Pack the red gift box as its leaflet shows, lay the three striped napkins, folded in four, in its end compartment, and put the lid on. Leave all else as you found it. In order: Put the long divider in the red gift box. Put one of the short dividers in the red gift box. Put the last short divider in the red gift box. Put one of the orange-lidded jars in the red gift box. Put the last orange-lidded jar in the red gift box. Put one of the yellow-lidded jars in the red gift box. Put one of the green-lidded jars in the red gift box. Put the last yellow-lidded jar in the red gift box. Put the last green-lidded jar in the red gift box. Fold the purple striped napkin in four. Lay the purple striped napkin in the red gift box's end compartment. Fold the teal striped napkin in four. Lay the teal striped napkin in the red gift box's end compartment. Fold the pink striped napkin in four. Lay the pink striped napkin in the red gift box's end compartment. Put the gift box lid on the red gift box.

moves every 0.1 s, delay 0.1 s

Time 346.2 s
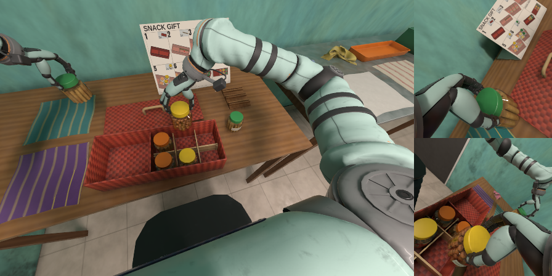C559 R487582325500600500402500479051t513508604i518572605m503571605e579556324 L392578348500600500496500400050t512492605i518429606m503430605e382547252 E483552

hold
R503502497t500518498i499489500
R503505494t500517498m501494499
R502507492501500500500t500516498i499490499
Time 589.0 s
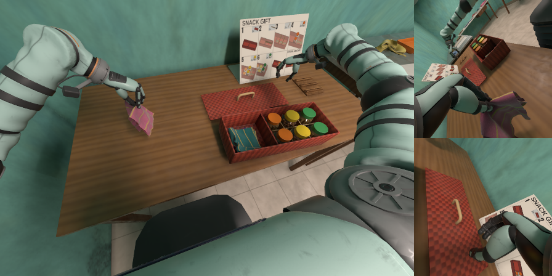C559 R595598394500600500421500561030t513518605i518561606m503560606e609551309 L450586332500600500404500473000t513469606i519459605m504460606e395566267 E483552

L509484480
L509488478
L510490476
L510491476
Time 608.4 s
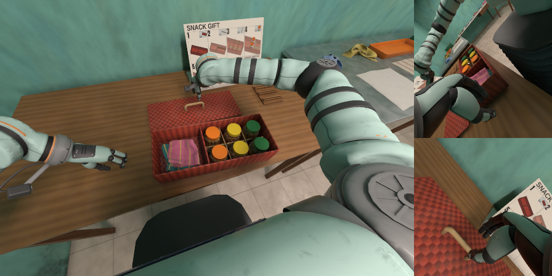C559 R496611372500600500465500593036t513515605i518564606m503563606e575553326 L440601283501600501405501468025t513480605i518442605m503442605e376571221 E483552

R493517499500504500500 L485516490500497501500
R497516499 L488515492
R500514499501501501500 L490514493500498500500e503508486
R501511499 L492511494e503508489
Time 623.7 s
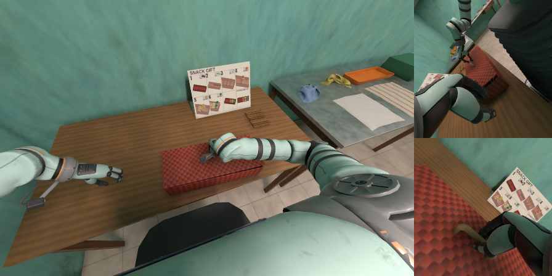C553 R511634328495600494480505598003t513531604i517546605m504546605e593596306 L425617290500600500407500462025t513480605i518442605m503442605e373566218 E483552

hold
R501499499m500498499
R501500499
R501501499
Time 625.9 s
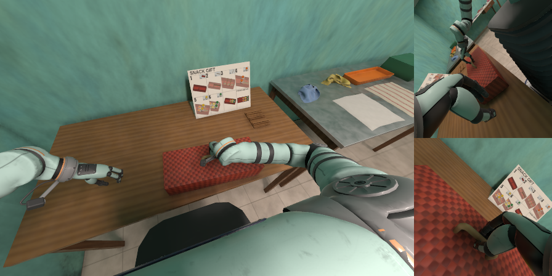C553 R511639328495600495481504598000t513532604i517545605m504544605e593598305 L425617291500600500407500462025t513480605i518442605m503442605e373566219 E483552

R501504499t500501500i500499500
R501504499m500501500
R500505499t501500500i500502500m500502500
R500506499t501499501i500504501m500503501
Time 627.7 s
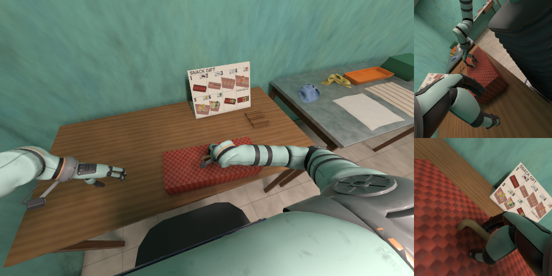C553 R511642328495600495481504598042t513514604i518569605m504568605e593599304 L425617291500600500407500462056t512495605i518426606m503426606e373566219 E483552

R500496499t500483500i499513501m500517499 Lt500513498i500490499
R500495500t500483499i500511500m500509501 Li500494498
R501494500i500509499m500501503
R501492499
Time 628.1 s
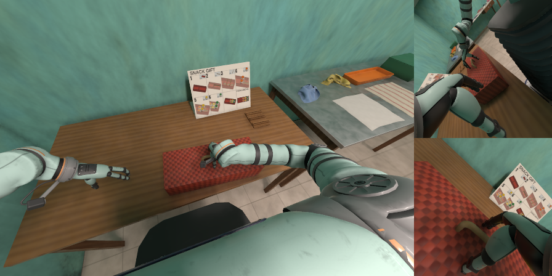C553 R511641328495600495481504598080t513493604i518586605m504591604e593598305 L425617291500600500407500462081t512510603i518413605m503411606e373566219 E483552

R501490499
R501489499
R501487499
R501485499
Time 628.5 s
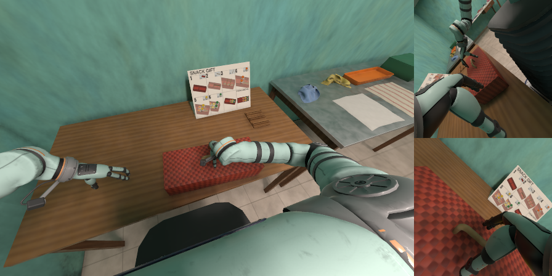C553 R511637328495600495481504598080t513490603i518587605m504590605e593598305 L425617291500600500407500462081t512511603i518415605m503411606e373566218 E483552

R501483500
R501481500
R501479500
R502477499
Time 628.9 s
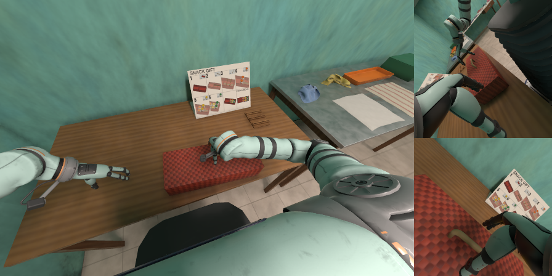C553 R512630328495600495481504598080t513490603i518587605m504590605e593596307 L425617291500600500407500462081t512511603i518415605m503411606e373566219 E483552

R506476501
R511476502
R518479504
R524483506
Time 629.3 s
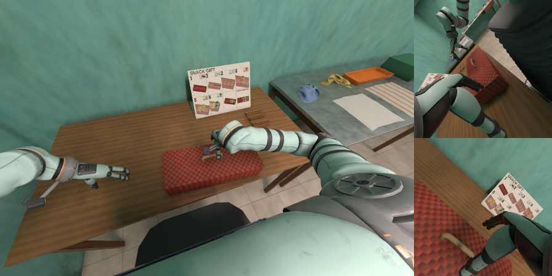C553 R515619329495600495481504598080t513490603i518588605m504590605e595591310 L425617291500600500407500462081t512511603i518415605m503411606e373566218 E483552

R530487507
R533491507
R532492507
R530492507500500499500
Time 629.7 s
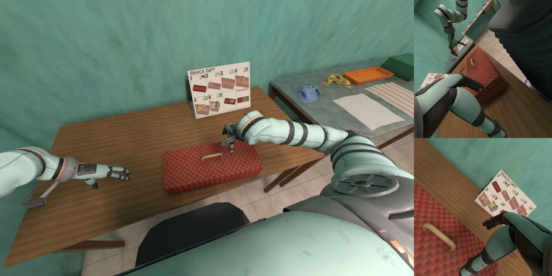C553 R528615333495600495481504598080t513490603i518588605m504590605e607583306 L425617290500600500407500462081t512511603i518415605m503411606e372566218 E483552

R529493507
R527493507
R525493506
R523494505
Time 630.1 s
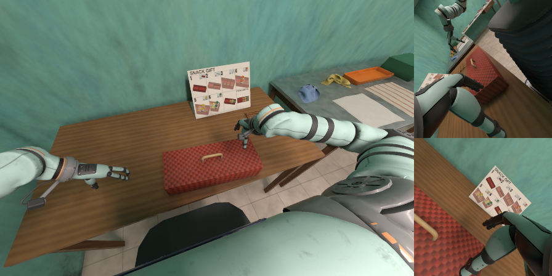C553 R540612336496600495481504598080t513490603i518588605m504590605e619573299 L425617291500600500407500462081t512511603i518415605m503411606e372567219 E483552

R521494505
R519494504
R517495504
R515496503
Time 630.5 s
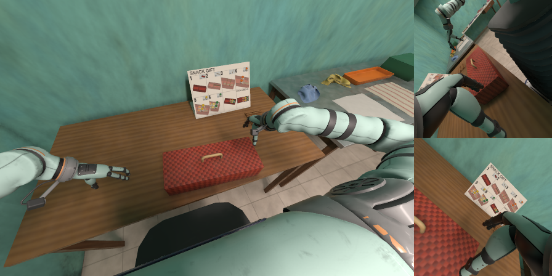C553 R549610339496600495481504598080t513490603i518588605m504590605e625563292 L425617291500600500407500462081t512511603i518415605m503411606e372567219 E483552

R513496502
R512496502
R510496502
R507497501
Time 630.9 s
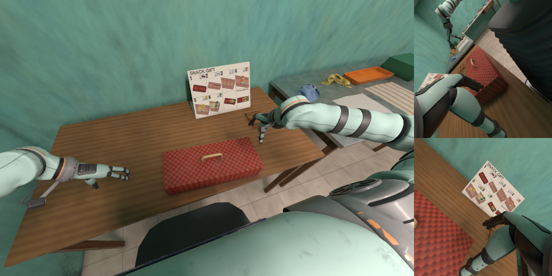C553 R555609340496600495481505598080t513490603i518588605m504590605e628557288 L425617291500600500407500462081t512511603i518415605m503411606e372567219 E483552

hold
R501498499
hold
hold
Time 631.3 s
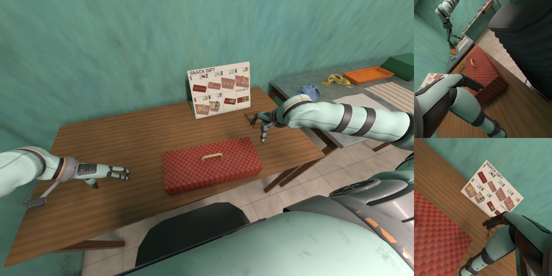C553 R556608341496600495481504598080t513490603i518588605m504590605e629555287 L425617291500600500407500462081t512511603i518415605m503411606e372567219 E483552

hold
hold
hold
hold
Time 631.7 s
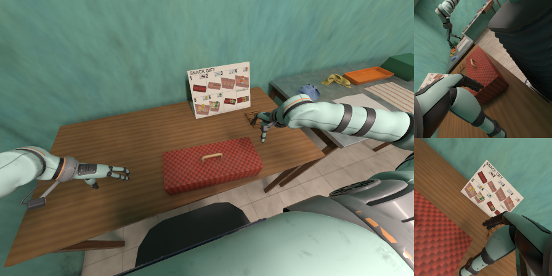C553 R556608341496600495481505598080t513490603i518588605m504590605e629555287 L425617291500600500407500462081t512511603i518415605m503411606e372567219 E483552

hold
hold
hold
hold
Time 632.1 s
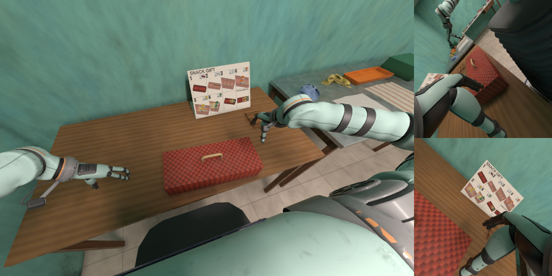C553 R556608341496600495481505598080t513490603i518588605m504590605e629555287 L425617291500600500407500462081t512511603i518415605m503411606e372567219 E483552

done
